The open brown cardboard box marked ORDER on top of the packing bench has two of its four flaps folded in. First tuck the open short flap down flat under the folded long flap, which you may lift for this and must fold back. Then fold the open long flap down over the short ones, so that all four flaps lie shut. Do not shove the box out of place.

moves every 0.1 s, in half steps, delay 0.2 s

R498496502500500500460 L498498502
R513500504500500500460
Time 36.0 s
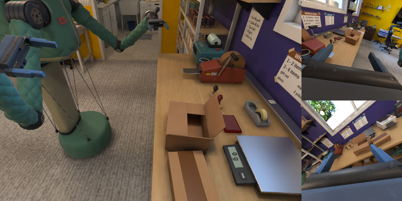C537 R419546373599516503497538408110e332649416 L515569548520514403402501480110e421637660

R535506505498500500460
R565512505494500501460
R590518506492498503460
R602522507486498504460e533492490 L499496504
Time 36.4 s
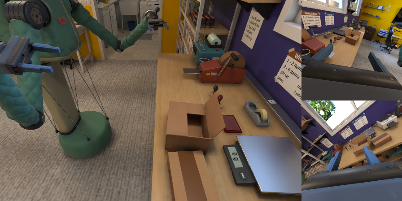C537 R427547373599517503497537407048e334649416 L515569548520514403402501480110e421637660

R608524508481498507472e532488484 L497496504
R606524508475498509500e527480474
R604524508469496510500e524472465
R604528506463492513500e520464457 L496496503
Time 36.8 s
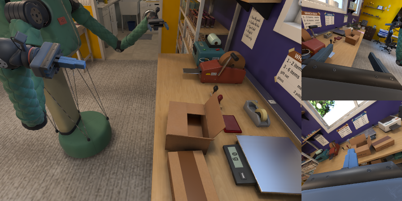C537 R446552374598521503497527404000e339648414 L515569548520514403402501480110e421637660

R606530506458490516500e519454447
R606530506452488518500e518444437
R604534506446486519500e519434429
R598532505444482522500e520424425
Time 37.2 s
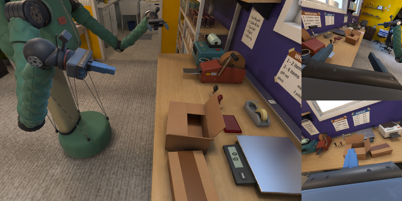C537 R472560375594533501503495400000e343637402 L515569548520514403402501480110e421636660

R594532506443478524500e524414424
R589532504441474524500e530404423
R581534505443472526500e533404431
R575532504443468526500e540404438
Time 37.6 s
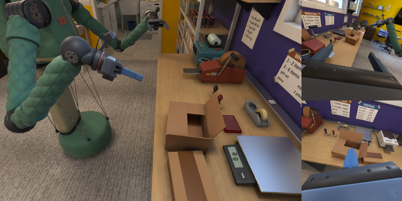C537 R491567376589546499519462409000e346625390 L515569548520514403402501480110e421636660

R569530503445466525500e547406447
R563532502447464527500e555416460
R559532502449462527500e565428473
R555530503453462526500e571444487
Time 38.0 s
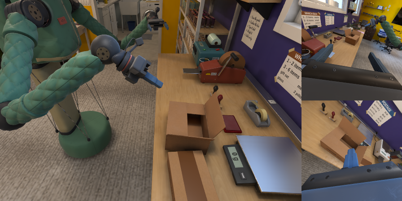C537 R507575376579562497547437438000e352606377 L515569548520514403402501480110e421637660

R553530503453458528500e580454497
R549530504455456528500e582466507
R547530504457454528500e583474515
R543532504461454527500e581480519
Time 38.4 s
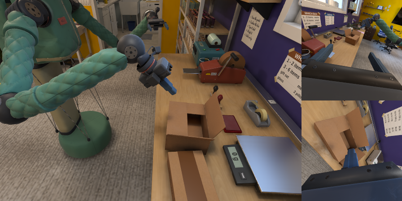C537 R519583376566575494572434478000e365592373 L515569548520514403402501480110e421637660

R539532505464452529500e582482523
R537536503465450529500e580484526
R534534501467448529500e578484528
R531538502470446530500e577484530
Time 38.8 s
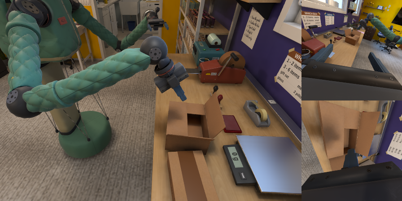C537 R530592377550586492584454528000e382585376 L515569548520514403402501480110e421637660

R525538503472448530500e571486531
R521540503474446530500e567486531
R517540504478446529500e563488532
R510536503483450526500e559490531
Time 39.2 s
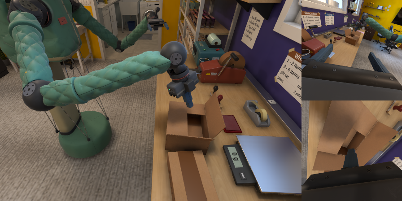C537 R536601377533594490573481566000e394582380 L515569548520514403402501480110e421637660

R504526503489462522500
R500514502492476513500
hold
R498498502
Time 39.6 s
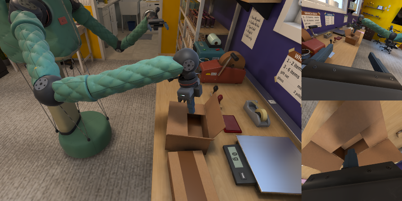C537 R538608377521597489553498585000e401580383 L515569548520514403402501480110e421637660

R498496502
hold
R498496502500500500500
R498498502500500502500 L498498502
R500506500505500507500
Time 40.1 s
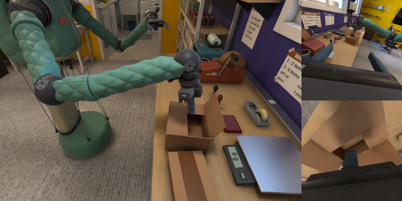C537 R538608377521597488552499586000e402579383 L515569548520514403402501480110e421637660

R500516500508500515500
R502528500511500523500
R502536500514500528500
R500544500514500532500
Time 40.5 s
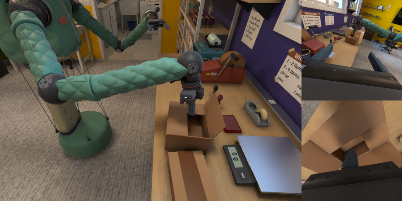C537 R538611376513599492552500586000e407579387 L515569548520514403402501480110e421637660

R498550500513500535500
R494554503509500535500
R491556505504500534500
R483552506504500532500
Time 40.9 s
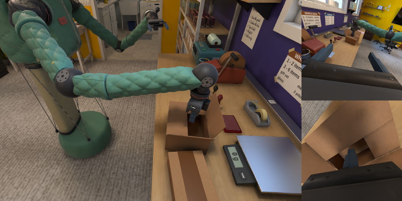C537 R539622376489599503551503586000e421576397 L515569548520514403402501480110e421637660

R476538505503500526500
R474514505503500522500
R476490505502500516500
R485468506501500510500
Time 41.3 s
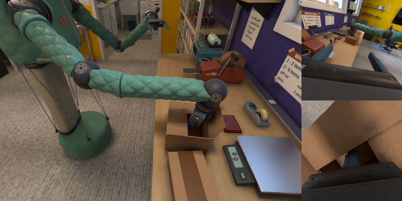C537 R537632376470595506550510586000e429575405 L515569548520514403402501480110e421637660

R493454505501500506500
R495442505e531458518
R491436505e512452498
R482432502497500490500e481460464
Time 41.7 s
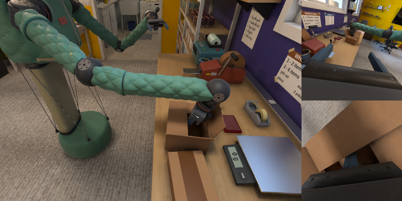C537 R534628377462592507549513586000e431572406 L515569548520514403402501480110e421637660

R478434505493500481500e454466444
R470440504490500471500e434476430
R465450509490500467500e425492433
R457456510489500465500e413502435
